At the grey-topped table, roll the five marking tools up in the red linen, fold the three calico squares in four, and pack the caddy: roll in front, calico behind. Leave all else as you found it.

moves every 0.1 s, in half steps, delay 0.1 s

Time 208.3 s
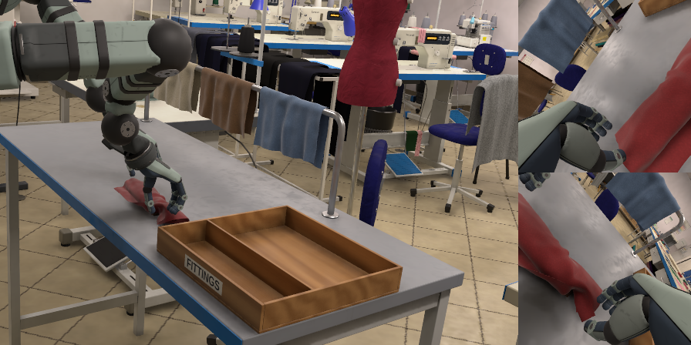C517 R464625573500600500588500547027t513520605i518559605m503559605r489559602e467535518 L446623629499600500410500456031t513483605i518439605m503439605r490438602e380522634

R498508498 L500510500
R498508500 L500510500
R498508500 L498510500500500502500
R498508498 L498510500
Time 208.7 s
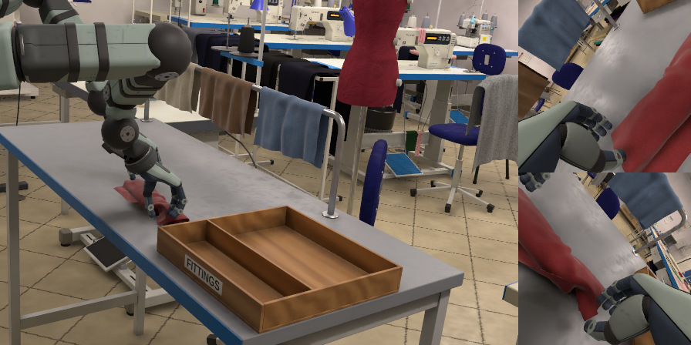C517 R464627573500600500588500547027t513520605i518559605m503559605r489559602e467537519 L446625629499600499410498456031t513483605i518439605m503439605r490438602e381524634

R500508498 L500510500500500502500
R500508500 L500510500
R498508500 L498508500500500502500
R498506500 L498506500
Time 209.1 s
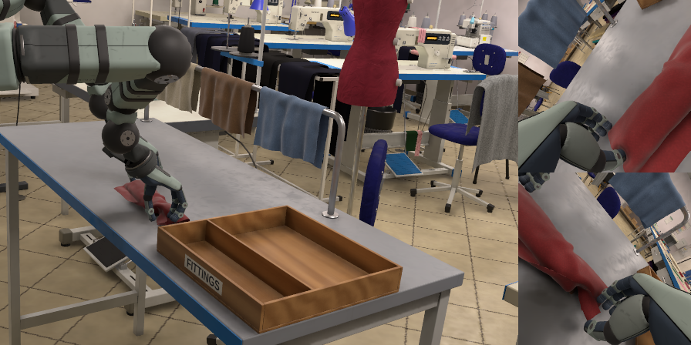C517 R464629573500600500588500547027t513520605i518559605m503559605r489559602e467538519 L446628629497600499410497456031t513483605i518439605m503439605r490438602e382526634

R498502498
hold
hold
hold
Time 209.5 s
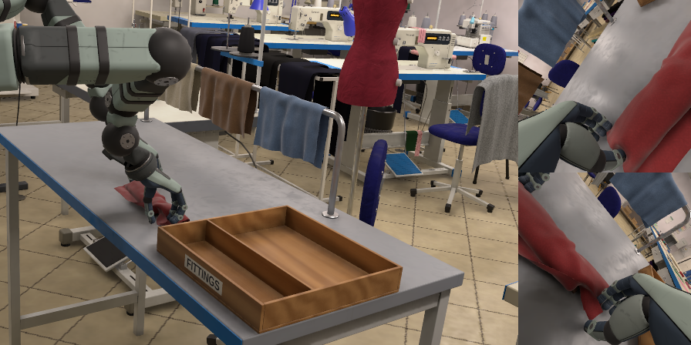C517 R464630573500600500588500547027t513520605i518559605m503559605r489559602e467538519 L446628629496600499410496456031t513483605i518439605m503439605r490438602e382526634

hold
hold
L500498498
hold
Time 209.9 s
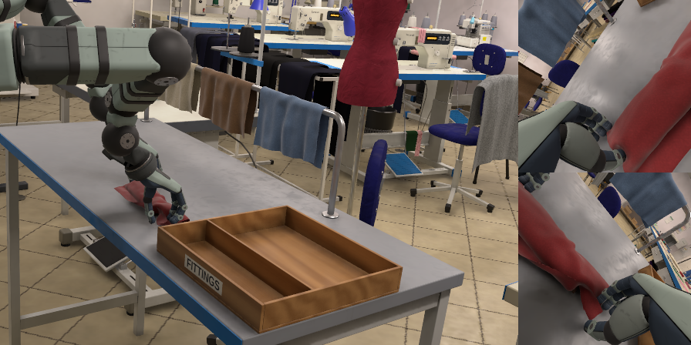C517 R464630573500600500588500547027t513520605i518559605m503559605r489559602e467538519 L446628629497600499410496456031t513483605i518439605m503439605r490438602e382526634

hold
hold
hold
hold
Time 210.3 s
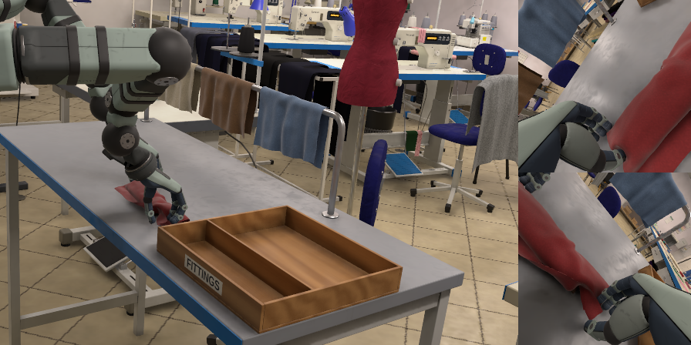C517 R464630573500600500588500547027t513520605i518559605m503559605r489559602e467538519 L446628629497600499410496456031t513483605i518439605m503439605r490438602e383526634

hold
hold
hold
hold
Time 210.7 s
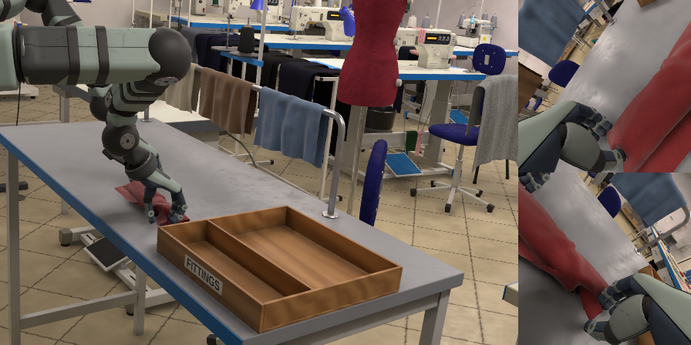C517 R464630573500600500588500547027t513520605i518559605m503559605r489559602e467538519 L446628629497600499410496456031t513483605i518439605m503439605r490438602e383526634

hold
hold
hold
hold
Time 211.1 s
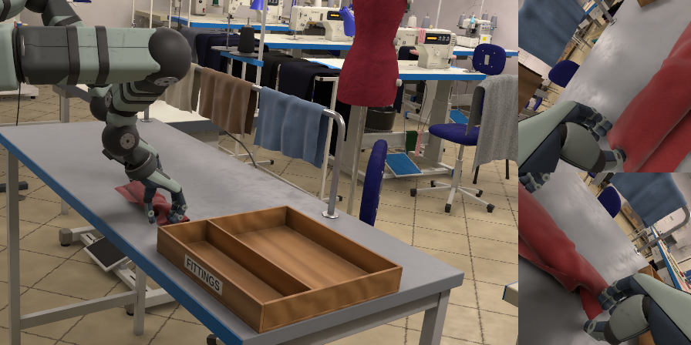C517 R464630573500600500588500547027t513520605i518559605m503559605r489559602e467538519 L446628629497600499410496456031t513483605i518439605m503439605r490438602e383526634

hold
hold
hold
hold
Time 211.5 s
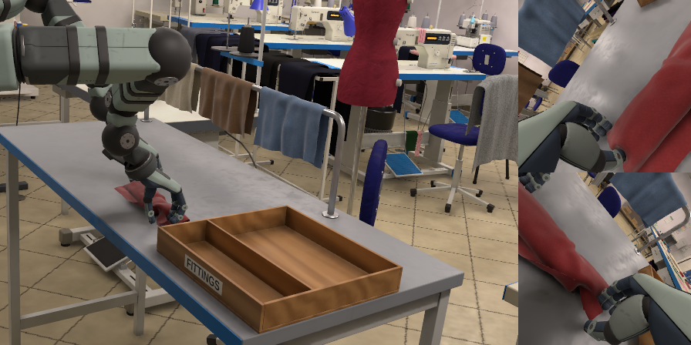C517 R464630573500600500588500547027t513520605i518559605m503559605r489559602e467538519 L446628629497600499410496456031t513483605i518439605m503439605r490438602e383526634

hold
R498498500t500501499i500499500m500499500r500499500 L498500498
R496498502t500505499r500496500
Rt501509498i500496499m500498500r500495500 L498502500
Rt500503500i500498500m500498500r500498500
R496500502t500499500i500499500m500500501r500498500
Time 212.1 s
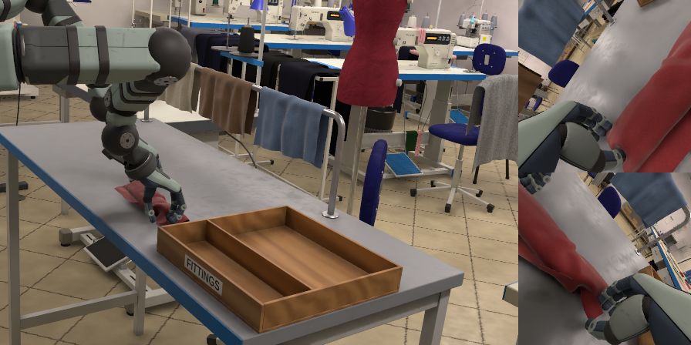C517 R464630573500600500588500547020t513525604i517557605m503558605r489555602e467538519 L446629629496600499410496456031t513483605i518439605m503439605r490438602e383526634

Rt500502500i500498500m500499500r500497500 L498500498
Rt500500501i500499500m500498500r500499500 L498502498
R496498500t499500500m500499499r500498500
Rt500504499i500497499m500497499r500498500
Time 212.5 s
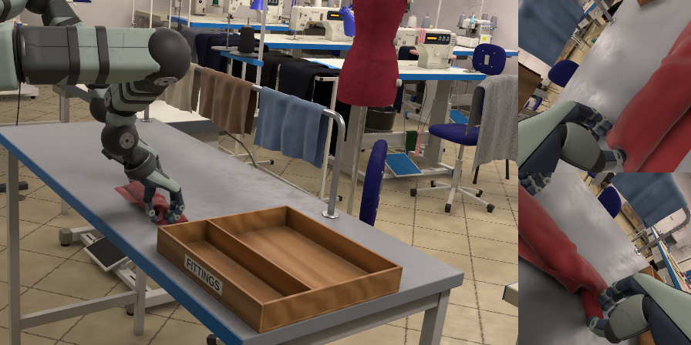C517 R464630574500600500588500547018t513525604i517555605m503556605r489553602e467538520 L446629629497600499410496456031t513483605i518439605m503439605r490438602e383527633

R498498500t501509497i500494499m500496499r500497500
Rt501510498
Li500499500
Rt500504499i500498499m500498500r500498500
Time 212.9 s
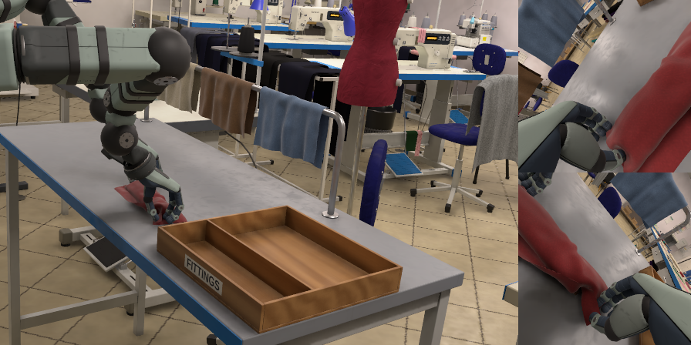C517 R463630574500600500588500547006t514533602i517550604m503553604r489551602e467538520 L446629629497600499410496456031t513483605i518439605m503439605r490438602e383527633

Rt500503499i500498499m500498500r500498500
Ri500498500m500498500r500497500
hold
Rt500501500i500498500m500499500
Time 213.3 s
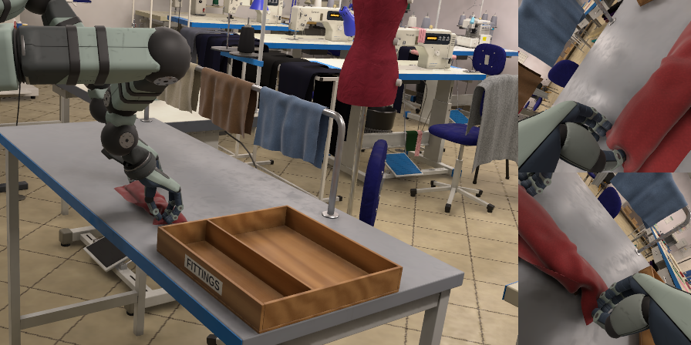C517 R463630574500600500588500547000t514536601i517548604m503551604r489548602e467538520 L446629629497600499410496456031t513483605i518439605m503439605r490438602e383527633

Rt500502500m500499500r500499500
hold
Ri500498500m500498500r500499500
Ri500497500r500499500
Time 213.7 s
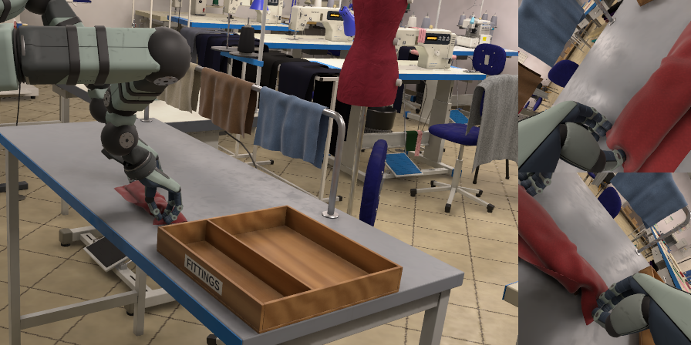C517 R464630574500600500588500547000t514537602i518548604m503549604r489547602e467538520 L446629629497600499410496456031t513483605i518439605m503439605r490438602e383527633

Rt500503499r500498500
Ri500496499m500498500 Li499499500
Rt500504499r500498500
hold
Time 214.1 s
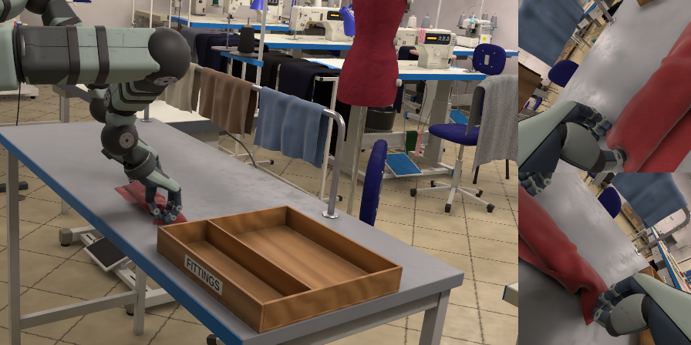C517 R464630574500600500588500547000t514537602i518547605m503547604r489545602e467538520 L446629629497600499410496456031t513483605i517439605m503439605r490438602e383527633

Li500499500
Rt500504499i499496499m500499500r500499500
hold
hold
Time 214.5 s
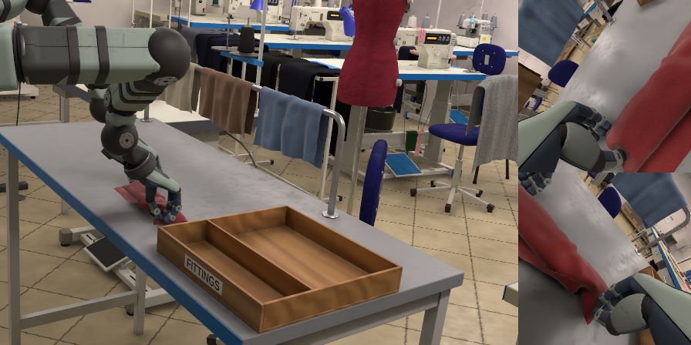C517 R463630574500600500588500547000t513537602i517547605m503546604r489544602e467538520 L446629629497600499410496456032t513483605i517438605m503439605r490438602e383527633

Rt501505498i500495498r500499500
Rm500499500 Li501499500
hold
hold
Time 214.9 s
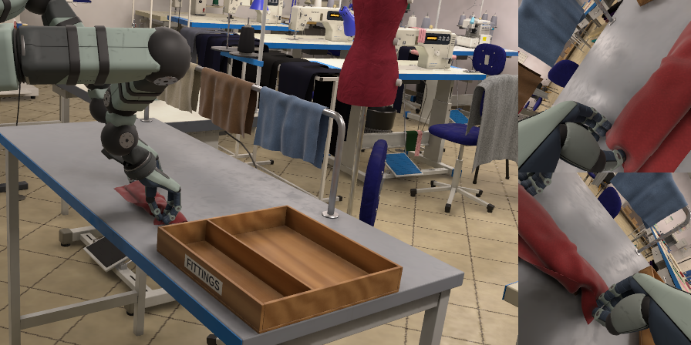C517 R463630574500600500588500547000t513538602i518547605m503545604r489543602e467538520 L446629629497600499410496456032t513483605i518438605m503439605r490438602e383527633

hold
hold
Li500500501
hold
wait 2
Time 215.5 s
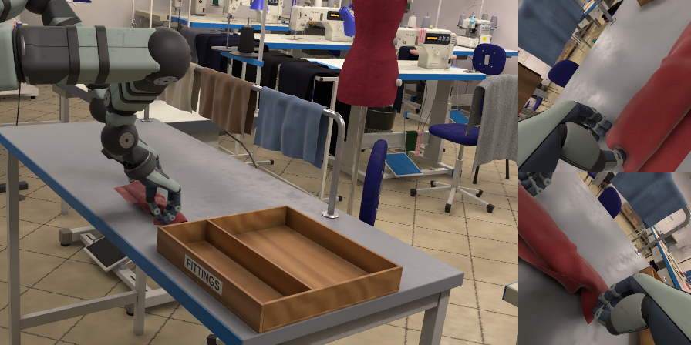C517 R463630574500600500588500547000t513538602i518547605m503545604r489543602e467538520 L446629629497600499410497456032t513483605i518438606m503439605r490438602e383526633

hold
R496496498
R496492496 Li500500499
R494488495 L498502500
R495486493
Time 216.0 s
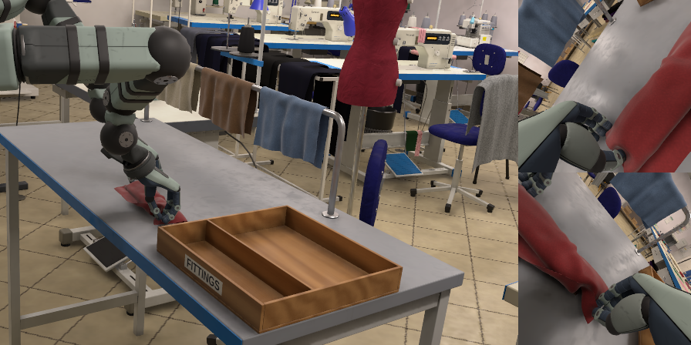C517 R463629573500600500588500547000t513538602i518547605m503545604r489543602e467537520 L446629629497600499410497456032t513483605i518438605m503439605r490438602e383527634

R495486491 Li499500500
R493486491502500500500 L496502498
R493484491
R493484493 Lm500499500
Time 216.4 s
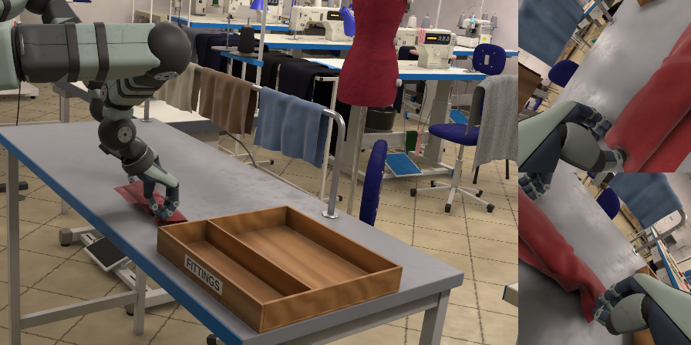C517 R462626572500600501588500547000t513538602i518547605m503545604r489543602e467535518 L446629629497600499410497456032t513483605i517438605m503439605r490438602e383527634

R495486493 L498502500
R493486493
R493486493e496480504
R495488493e493478509
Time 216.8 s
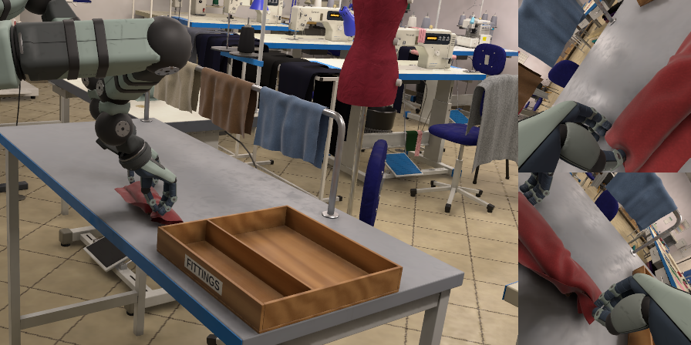C517 R461623571500600501588500547000t513538602i518547605m503545604r489543602e467532519 L447629629497600499410497456032t513483605i517439605m503438605r490438602e383527634

R494492495 Li501500501
R496494498
hold
hold
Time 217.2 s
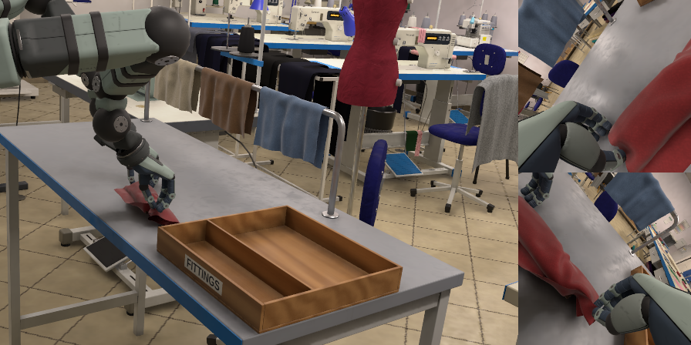C517 R461622570500600501588500547000t513538602i518547605m503545604r489543602e466530519 L446629629497600499410497456032t513483605i518439606m503438605r490438602e383527634

hold
hold
Li500499500
hold
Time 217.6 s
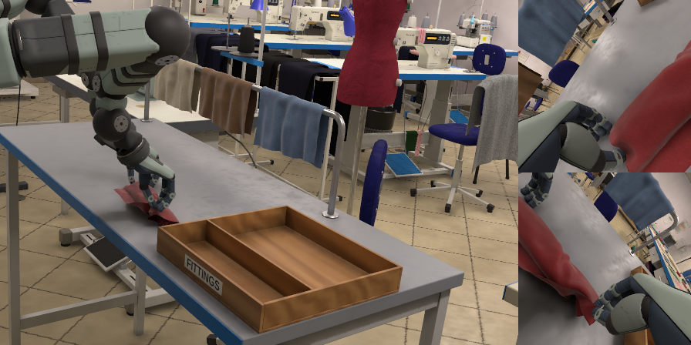C517 R461622570500600501588500547000t513538602i518547605m503545604r489543602e466530519 L447629629497600499410497456032t513483605i518439606m503438605r490438602e383527634

hold
hold
hold
Li500499499
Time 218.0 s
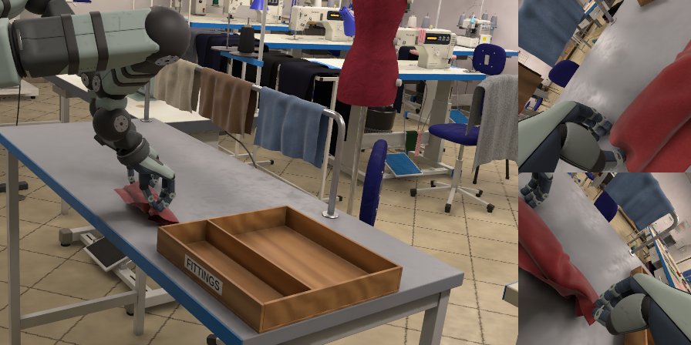C517 R461622570500600501588500547000t513538602i518547605m503545604r489543602e466530519 L446629629497600499410497456032t513483605i518439606m503438605r490438602e383527634

hold
hold
Li500499500
Lm500500501
Li500499501
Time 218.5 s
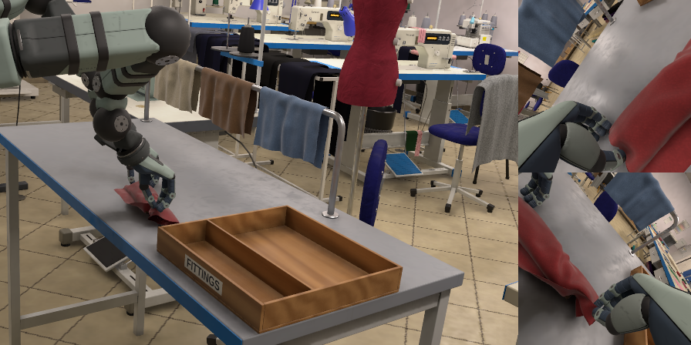C517 R461622570500600501588500547000t513538602i518547605m503545604r489543602e466530519 L446629629497600499410497456032t513483605i518438605m503438605r490438602e383527634

Lm500501501
Li500500501
hold
hold
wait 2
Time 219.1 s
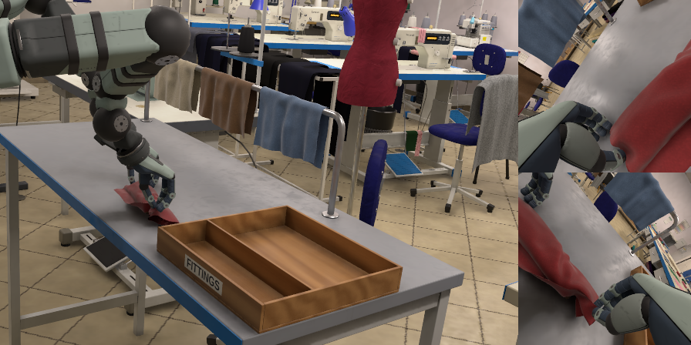C517 R461622570500600501588500547000t513538602i518547605m503545604r489543602e466530519 L447629629497600499410497456032t513483605i518439606m503439606r490438602e383527633

hold
hold
hold
hold
hold
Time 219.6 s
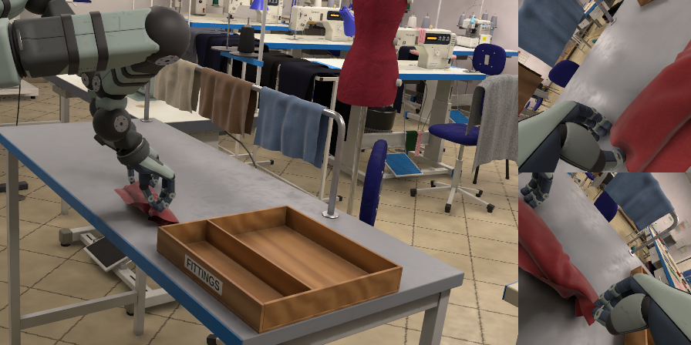C517 R461622570500600501588500547000t513538602i518547605m503545604r489543602e466530519 L447629629497600499410497456032t513483605i518439606m503439606r490438602e383527634

hold
Lm500500499
Li500500499
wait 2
Lm500500501
hold
Li499501501
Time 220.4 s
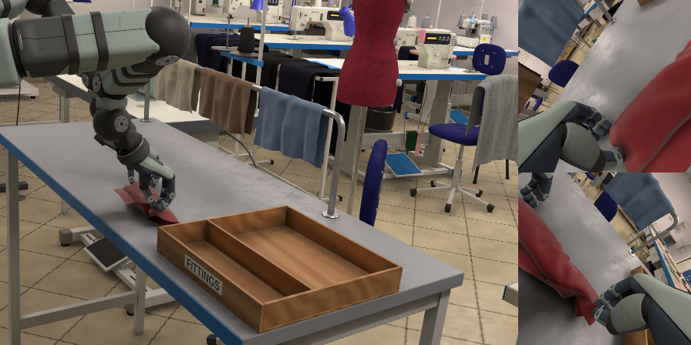C517 R461622570500600501588500547000t513538602i518547605m503545604r489543602e466530519 L447629629497600499410497456032t513483605i518438605m503439605r490438602e383527634

Li500501501
hold
Lm500499500
hold
hold
